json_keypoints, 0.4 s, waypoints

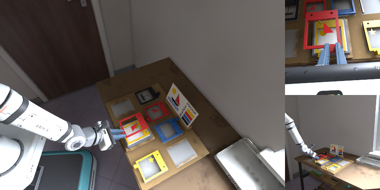R 574 68 872, 67 30 -67, 40 -92 0, 13. Base. Camera 657 -212 1548, 3 59 -81, 100 -5 0
{"arm": {"points": [492.9, 32.4, 952.7, 567.2, 83.4, 871.8, 580.4, 53.4, 871.7]}, "base": [0.0, 0.0, 0.000]}

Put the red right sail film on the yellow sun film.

{"arm": {"points": [500.0, 16.4, 946.7, 577.0, 61.2, 865.8, 585.0, 42.9, 865.7]}, "base": [0.2, 0.0, 0.000]}
